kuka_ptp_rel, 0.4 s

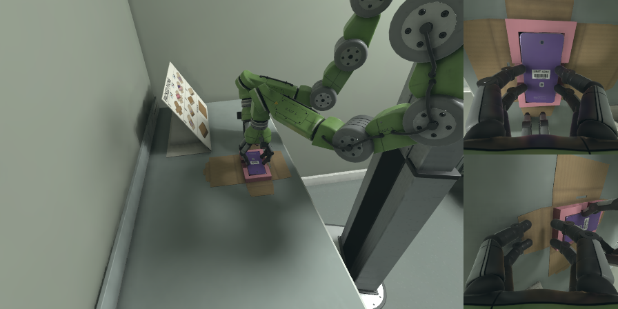R joints 9 6 1 95 90 -148 -45, 425 -134 26, -13 50 -86, -22 83 51, 30, tips 19 -22 146, 18 24 147, -18 24 147, -18 -23 146. L joints -35 -24 59 65 36 -119 -90, 402 -10 38, 9 2 -100, 96 26 9, 45, tips 18 30 146, 18 -32 146, -18 -32 147, -18 32 147. Torso joints 815. Base. Camera 346 710 643, 15 -76 -63, -99 -15 -5

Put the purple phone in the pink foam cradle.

R: PTP_REL {A1 0.01, A2 0.01, A3 0.01, A4 -0.02, A5 0.05, A6 -0.05, A7 0.04}
R: GRIP(35.8)
R: SET_thumb({thumb_x 0.0, thumb_y -1.2, thumb_z 0.2})
R: SET_ring({ring_x 0.0, ring_y -1.4, ring_z 0.5})
L: PTP_REL {A1 1.73, A2 2.75, A3 -0.12, A4 -3.94, A5 4.02, A6 -1.96, A7 -0.24}
L: GRIP(30.4)
L: SET_thumb({thumb_x 0.0, thumb_y 10.0, thumb_z 2.5})
L: SET_index({index_x 0.0, index_y -13.9, index_z 5.0})
L: SET_middle({middle_x 0.0, middle_y -14.0, middle_z 5.0})
L: SET_ring({ring_x 0.0, ring_y 13.5, ring_z 5.0})
